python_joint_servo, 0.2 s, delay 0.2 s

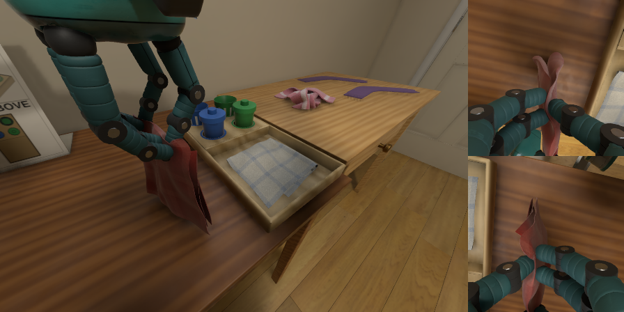R joints 95 31 -70 116 82 -91 -26, 340 38 170, 6 7 -100, -64 77 1, 0, tips 0 -19 144, 12 -2 144, -12 -4 145. L joints 89 49 -66 109 -88 91 21, 412 78 169, -8 -5 -100, 53 -85 0, 0, tips 0 10 145, 12 -7 145, -12 -4 147. Torso joints 461. Base. Head -10 38. Camera 192 -16 260, 77 -14 -62, -17 -98 0
right.servo_j([1.651, 0.535, -1.215, 2.021, 1.430, -1.589, -0.450])
right.gripper.move(0.000)
right.move_thumb(0.000, -0.019, 0.144)
right.move_index(0.012, -0.002, 0.144)
right.move_middle(-0.012, -0.004, 0.145)
left.servo_j([1.551, 0.853, -1.156, 1.901, -1.540, 1.587, 0.361])
left.gripper.move(0.000)
left.move_thumb(0.000, 0.010, 0.145)
left.move_index(0.012, -0.007, 0.145)
left.move_middle(-0.012, -0.004, 0.147)
torso.move(0.461)
base.move(0.000, 0.000, 0.000)
head.move(-0.175, 0.665)

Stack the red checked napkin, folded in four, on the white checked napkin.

right.servo_j([1.654, 0.528, -1.216, 2.015, 1.431, -1.591, -0.448])
right.move_thumb(0.000, -0.011, 0.141)
right.move_index(0.012, -0.008, 0.141)
right.move_middle(-0.012, -0.009, 0.142)
left.servo_j([1.548, 0.859, -1.154, 1.905, -1.540, 1.584, 0.358])
left.move_thumb(0.000, -0.001, 0.140)
left.move_index(0.012, -0.003, 0.143)
left.move_middle(-0.012, 0.006, 0.142)
base.move(0.014, -0.038, -0.080)
